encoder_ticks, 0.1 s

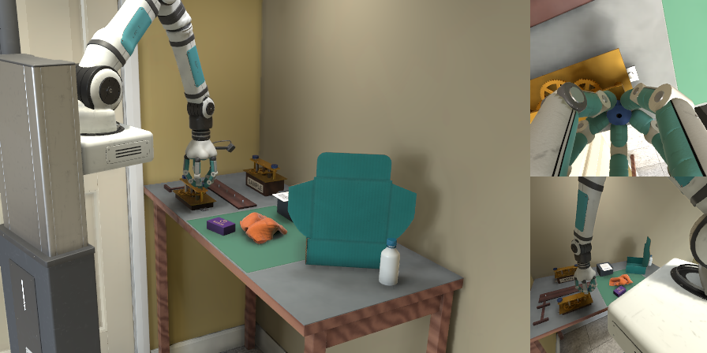R joints -13 38 119 1 22 -168, 488 103 90, 0 0 -100, -100 -1 0, 20, tips 0 -17 146, 17 -6 146, 11 15 146, -10 15 146, -16 -5 146. Torso joints 803. Camera -653 -1302 663, 69 67 -29, 70 -71 2
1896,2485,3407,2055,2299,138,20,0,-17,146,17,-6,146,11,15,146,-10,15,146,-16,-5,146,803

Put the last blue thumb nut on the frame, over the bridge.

1896,2492,3404,2055,2294,138,5,1,-8,141,11,-4,143,6,6,141,-7,7,141,-9,-3,141,803
